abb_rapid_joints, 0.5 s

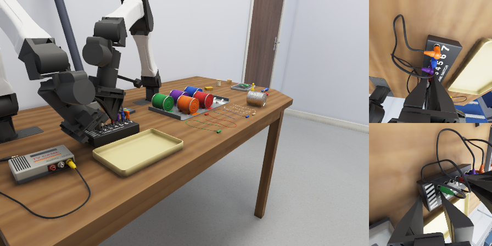R joints 15 3 129 38 60 19, 280 -141 30, 2 53 -85, 2 85 53, 43. L joints 59 27 84 55 82 -31, 267 -55 59, -1 -27 -96, 100 -3 0, 10. Camera 878 -446 314, -59 72 -36, 77 64 3
T_ROB_R: MoveAbsJ [14.6,3.4,129.1,37.5,59.5,18.7], vmax, fine, tool0;
T_ROB_R: g_MoveTo 42.6;
T_ROB_L: MoveAbsJ [59.4,27.1,84.2,55.3,81.6,-31.2], vmax, fine, tool0;
T_ROB_L: g_MoveTo 9.7;

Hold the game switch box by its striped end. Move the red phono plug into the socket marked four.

T_ROB_R: g_MoveTo 41.4;
T_ROB_L: MoveAbsJ [59.3,27.7,83.7,55.7,81.3,-31.2], vmax, fine, tool0;
T_ROB_L: g_MoveTo 0.0;
